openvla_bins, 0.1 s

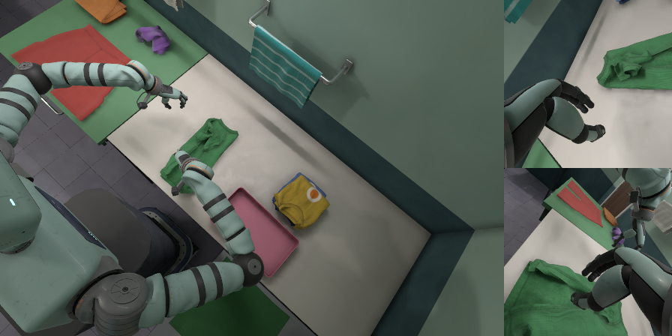R -241 -11 954, -17 25 95, -48 -87 14, 31, tips 13 19 104, 18 62 105, 3 63 105. L -290 -234 1029, -12 34 93, -96 19 -19, 31, tips 13 -18 104, 18 -61 105, 3 -63 105. Base. Camera 1037, 10 -31 -95

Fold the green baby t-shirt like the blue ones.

142 123 131 125 131 141 107 128 128 128 128 128 128 128 128 128 140 128 130 127 127 121 107 128 128 128 128 128 128 128 128 128 128 128 128
